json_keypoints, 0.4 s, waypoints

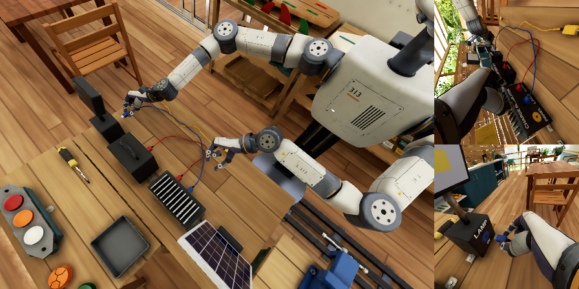R 604 -709 65, 70 -4 -71, 1 -100 6, 5, tips 16 32 124, 16 61 125, 7 44 63, -10 42 57, -22 41 52. L 546 -249 159, 71 -1 -70, 9 99 9, 18, tips 15 -24 124, 15 -70 126, 7 -44 74, -10 -40 66, -21 -39 60. Base. Camera 775 -95 791, -41 -27 -87, -68 73 9
{"right": {"points": [519.6, -704.7, 150.1, 603.7, -696.9, 63.9, 603.9, -722.1, 65.5], "thumb": [15.7, 32.5, 124.0], "index": [15.6, 61.2, 125.0], "middle": [6.6, 44.2, 63.5], "ring": [-9.7, 41.5, 56.7], "little": [-21.7, 41.1, 51.7]}, "left": {"points": [460.6, -248.5, 243.5, 547.9, -230.4, 160.9, 544.2, -268.3, 157.6], "thumb": [15.1, -23.7, 124.1], "index": [15.2, -70.2, 125.7], "middle": [6.5, -43.5, 73.8], "ring": [-9.8, -40.4, 66.1], "little": [-21.2, -39.0, 59.5]}, "base": [0.0, 0.0, 0.000]}

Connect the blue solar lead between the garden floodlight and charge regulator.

{"right": {"points": [527.8, -704.3, 150.1, 612.0, -699.2, 64.2, 612.1, -719.1, 65.4], "thumb": [16.0, 39.4, 122.0], "index": [16.6, 53.5, 122.9], "middle": [6.6, 44.6, 63.4], "ring": [-10.7, 42.7, 55.5], "little": [-21.4, 41.1, 51.6]}, "left": {"points": [461.1, -248.7, 243.2, 548.3, -230.6, 160.5, 544.7, -268.4, 157.2], "thumb": [15.6, -23.3, 124.2], "index": [15.2, -69.8, 125.7], "middle": [6.5, -43.6, 73.3], "ring": [-9.9, -40.5, 66.1], "little": [-20.9, -38.9, 59.5]}}
